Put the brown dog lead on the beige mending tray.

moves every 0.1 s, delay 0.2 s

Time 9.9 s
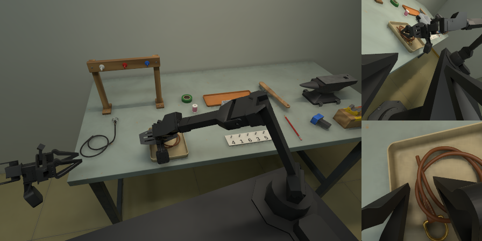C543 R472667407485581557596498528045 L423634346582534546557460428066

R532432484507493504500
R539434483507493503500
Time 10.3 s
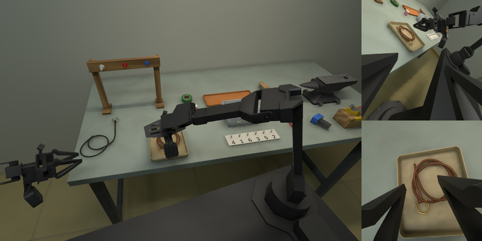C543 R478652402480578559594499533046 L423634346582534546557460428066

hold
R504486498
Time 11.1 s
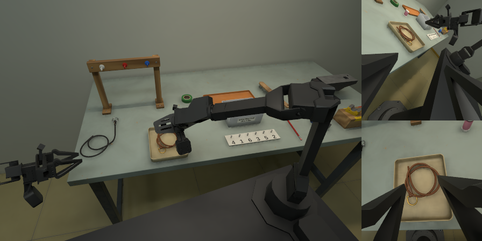C543 R487641398477576561593498537046 L423634346582534546557460428066

hold
hold
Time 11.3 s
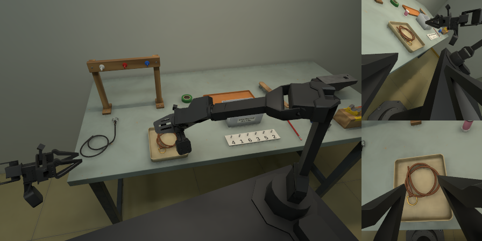C543 R487641398477576561593498537046 L423634346582534546557460428066

hold
hold
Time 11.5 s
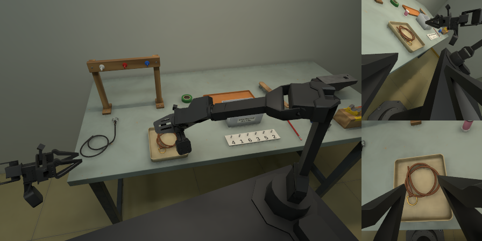C543 R487641398477576561593498537046 L423634346582534546557460428066

done
